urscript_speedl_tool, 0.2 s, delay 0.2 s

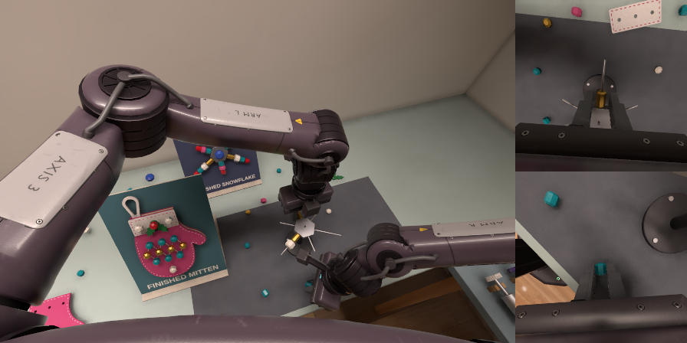R 134 692 137, -24 97 9, 35 0 94, 15. L 106 590 286, 0 100 0, 95 0 30, 22. Base. Head 2 54. Camera 1507, 0 82 58, 100 0 0

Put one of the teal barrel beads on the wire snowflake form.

speedl(in_tool([0.032, 0.024, -0.129, -0.20, -0.03, 0.70]), a=5) # right
rq_move(255) # right
speedl(in_tool([0.086, -0.070, -0.095, 0.02, -0.04, 0.17]), a=5) # left
rq_move(171) # left
set_base([0.000, 0.000, 0.00])
set_head([0.00, 0.00])
